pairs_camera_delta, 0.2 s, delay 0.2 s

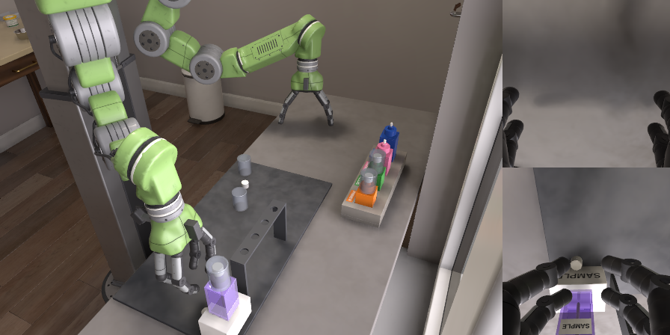R -105 194 769, 21 82 53, 46 -56 69, 30, tips 18 -23 147, 18 23 147, -18 23 147, -18 -23 147. L 165 -147 1277, 3 89 45, 98 5 -18, 126, tips 18 74 147, 18 -74 147, -18 -74 147, -18 74 147. Base. Camera 1453, -6 -80 -59

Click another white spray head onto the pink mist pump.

R: position x=+0 y=+42 z=+8 rotation rx=-0.2 ry=-0.1 rz=+0.7 index index_x=+0 index_y=+0 index_z=+0 middle middle_x=+0 middle_y=+0 middle_z=+0 ring ring_x=+0 ring_y=+0 ring_z=+0 | L: position x=+0 y=+0 z=-1 | base forward=+0 left=+0 turn_left=+0.0
